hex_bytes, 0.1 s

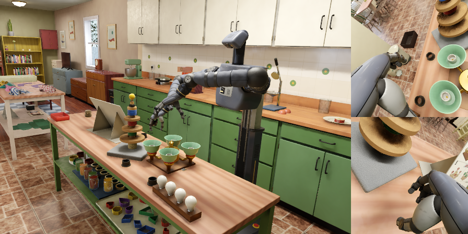R -117 553 1743, 1 100 -1, -98 1 -19, 36, tips 15 11 124, 15 80 126, 6 44 73, -10 40 66, -21 38 59. L -20 346 1304, 0 100 0, 99 0 -15, 96, tips 15 22 117, 21 -116 118, 4 -117 119, -12 -117 116, -28 -112 97. Base. Camera 663, 1 26 97, 100 -3 0

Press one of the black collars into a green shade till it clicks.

7148838587EF7E58A09E0800800800800800800800800800800800800800800800800800800800800800000800800800800800800800800800800800800800800800800800800
